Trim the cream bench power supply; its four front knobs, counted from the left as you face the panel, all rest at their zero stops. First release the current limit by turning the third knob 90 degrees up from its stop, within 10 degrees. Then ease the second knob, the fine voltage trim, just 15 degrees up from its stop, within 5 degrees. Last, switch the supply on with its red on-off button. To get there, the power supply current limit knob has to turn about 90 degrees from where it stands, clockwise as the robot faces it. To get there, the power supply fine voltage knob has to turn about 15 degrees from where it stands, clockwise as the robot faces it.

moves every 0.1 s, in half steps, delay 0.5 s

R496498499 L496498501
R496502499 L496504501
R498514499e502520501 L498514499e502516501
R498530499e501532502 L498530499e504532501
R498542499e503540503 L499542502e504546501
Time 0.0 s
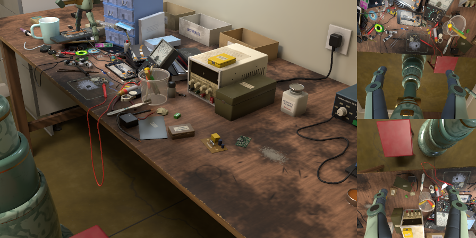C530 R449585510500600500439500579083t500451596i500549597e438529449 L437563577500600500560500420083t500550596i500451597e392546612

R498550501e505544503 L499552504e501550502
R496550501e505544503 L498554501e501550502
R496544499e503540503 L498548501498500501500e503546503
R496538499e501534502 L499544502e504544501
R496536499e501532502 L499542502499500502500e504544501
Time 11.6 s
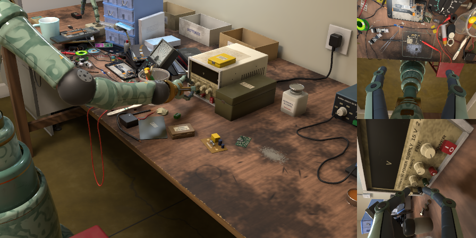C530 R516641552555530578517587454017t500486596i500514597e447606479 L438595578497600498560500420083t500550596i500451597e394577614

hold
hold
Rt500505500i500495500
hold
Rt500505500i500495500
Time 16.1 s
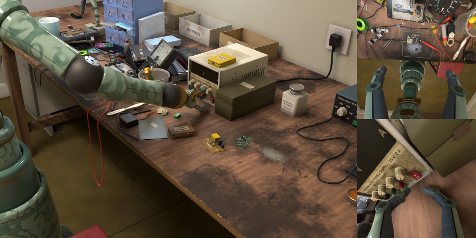C530 R525647539559545567537558428017t500486597i500514596e451599478 L438595578497600498560500420083t500550596i500451597e394577614

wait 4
R498496501t500505500i500496500
R499496504
R501496504t500506500i500496500
R503498505i500496500
R503498505t500503499i500496499
R505496505t500511495i500485493
R505496505t500504498i500495498
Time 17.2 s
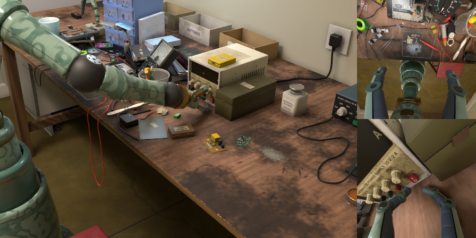C530 R526648539559546566538557427013t500488597i500512597e452599480 L438595578497600498560500420083t500550596i500451597e394577614

R502498507t500508496i500489495
R503498505t500499501i500501501
R505496505t500501500i500498500
R505496505t500497501i500502502
R503496505t500497501
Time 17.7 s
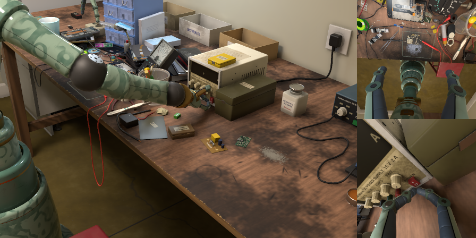C530 R528647541559546566538557427000t500497595i500504594e453600483 L438595578497600498560500420083t500550596i500451597e394577614

Rt500496502i500501501
R499496502501500498500t500496502
Rt500495502
hold
Rt500494503
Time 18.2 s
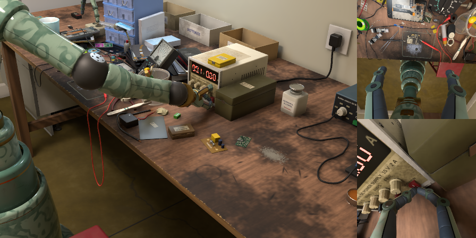C530 R529648542559546566538557427000t500496595i500506596e453600486 L438595578497600498560500420083t500550596i500451597e394577614

R496496501t500481502i500512500
R492494498t500465500i500524500
R484492490t500461497i500523500
R475486477t500471495
R467478469t500495498
R462468465t500500501
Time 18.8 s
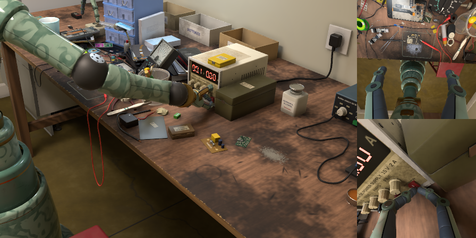C530 R530648542559546566538556427000t500495595i500506597e453601486 L438595578497600498560500420083t500550596i500451597e394577614

R464464462t500509503
R468460463t500508502
R470456465t500506501
R472452466
R475454469
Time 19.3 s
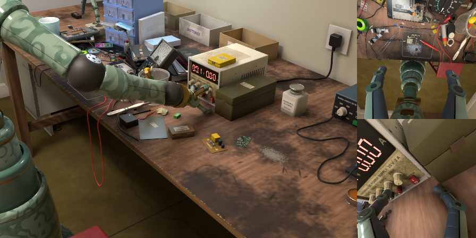C530 R525645538560545566538557427063t500457594i500530597e452597477 L438595578497600498560500420083t500550596i500451597e394577614

R476458471t500501500
R481466478
R487478486
R494488492
hold
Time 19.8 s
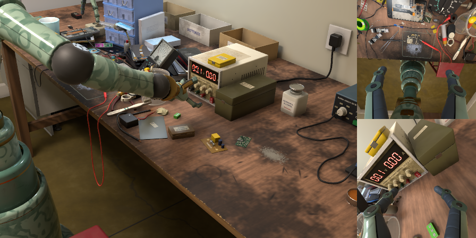C530 R518636529560546566538557427053t500467596i500531597e449585463 L438595578497600498560500420083t500550596i500451597e394577614

R496496499
hold
hold
hold
hold
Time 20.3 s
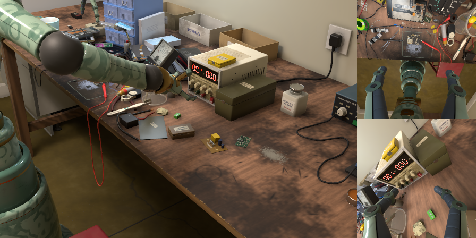C530 R514628523559546566538557427052t500468596i500531597e446578457 L438595578497600498560500420083t500550596i500451597e394577614

hold
hold
hold
hold
hold
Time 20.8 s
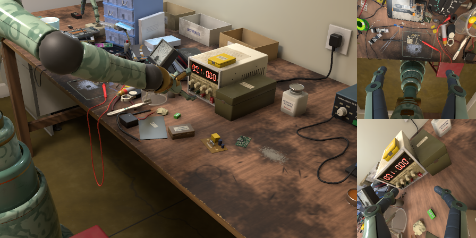C530 R514627522559546566538557427052t500468596i500531597e446578457 L438595578497600498560500420083t500550596i500451597e394577614

hold
hold
hold
hold
hold
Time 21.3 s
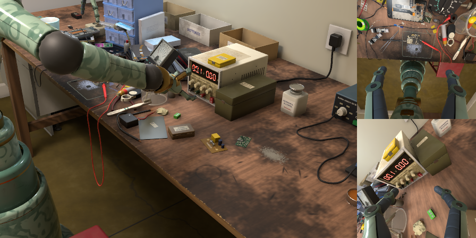C530 R514627522559546566538557427052t500468596i500531597e446578457 L438595578497600498560500420083t500550596i500451597e394577614

done
